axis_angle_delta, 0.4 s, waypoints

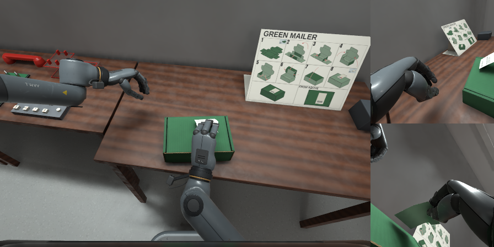R 449 -67 164, 89 -33 -32, 36 5 93, 0, tips 17 40 123, 24 52 124, 6 53 124, -13 50 120. L 603 157 158, -8 -46 -88, -80 56 -22, 10, tips 17 -33 123, 25 -60 125, 6 -60 124, -14 -61 121. Base. Head 0 54. Camera 123 1 639, 58 0 -81, 0 -100 0

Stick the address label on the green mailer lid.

right position: 0.1 0.7 -0.1; rotation: 0.19 0.52 0.83 0.2; thumb: 0.1 1.1 -0.4; index: -0.1 -0.8 -0.3; middle: 0.0 -0.5 -0.2; ring: 0.0 -0.1 -0.1
left position: 0.0 -0.1 0.0; gripper: 1.1; thumb: 0.0 0.1 0.0; index: 0.0 0.0 0.0; middle: 0.0 0.0 0.0; ring: 0.0 -0.1 0.0
base: 0.0 0.0 0.0
head: -1.0 0.1
